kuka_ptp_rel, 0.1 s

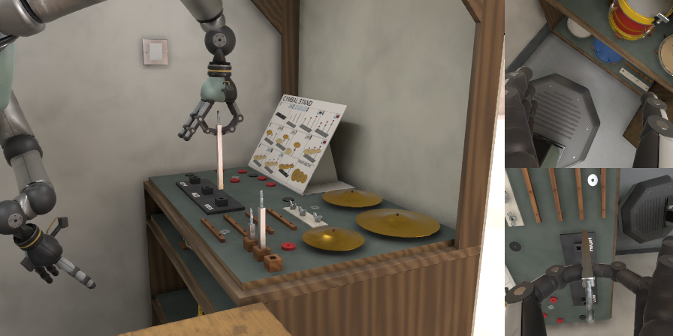R joints 114 27 -122 88 -72 24 -22, 578 -195 1039, -5 1 -100, -99 16 5, 6, tips 0 -14 128, 23 89 140, 0 10 131, -23 90 140. L joints 17 -4 -97 82 -67 -106 -85, 209 -81 699, 53 15 -83, 37 -93 6, 126, tips 0 76 145, 23 -74 147, 0 -74 147, -23 -74 147. Torso joints 794. Base. Camera -20 -1272 1254, 53 81 -24, 84 -55 -1

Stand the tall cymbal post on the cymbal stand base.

R: PTP_REL {A1 -1.07, A2 -2.16, A3 0.14, A4 -2.48, A5 0.25, A6 0.36, A7 -0.03}
R: GRIP(0.0)
L: PTP_REL {A1 0.04, A2 0.03, A3 0.02, A4 0.02, A5 -0.02, A6 0.06, A7 0.00}
